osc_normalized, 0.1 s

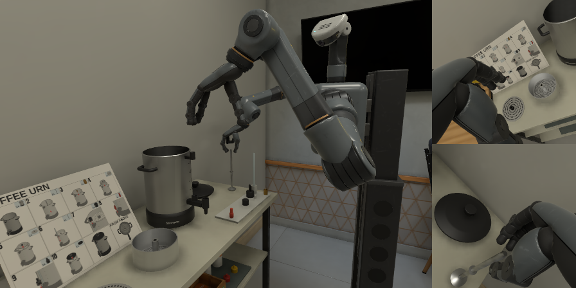R 519 -197 215, 1 0 -100, 100 -2 1, 28, tips 17 24 124, 26 69 124, 6 69 124, -13 40 67. L 342 501 457, 0 0 -100, -100 0 0, 96, tips 17 13 122, 29 -106 123, 6 -107 125, -18 -107 121. Base. Camera 116 1163 539, 33 -92 -20, -94 -33 -3

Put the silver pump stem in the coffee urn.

[-0.002, 0.000, -0.010, 0.000, 0.000, 0.000, 0.41, 0.000, 0.000, 0.000, 0.000, 0.000, 0.000, 0.000, 0.000, 0.000, 0.000, 0.000, 0.000, 0.000, 0.000, 0.000, 0.000, 0.000, 0.000, -1.00, 0.000, 0.000, 0.000, 0.000, 0.000, 0.000, 0.000, 0.000, 0.000, 0.000, 0.000, 0.000, 0.000, 0.000, 0.000]
